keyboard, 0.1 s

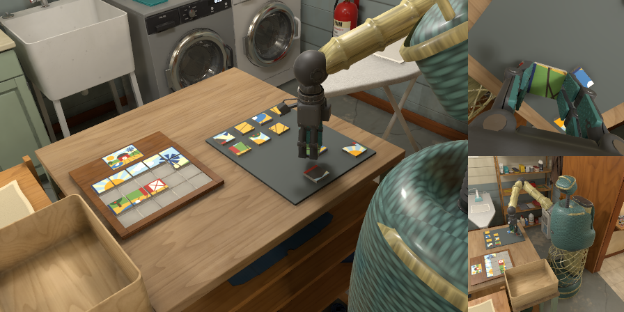R 148 722 998, 1 100 0, 33 0 94, 50. Base. Camera 794, -5 59 80, 100 8 0

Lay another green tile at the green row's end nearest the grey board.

> a20 s1 q9 x4
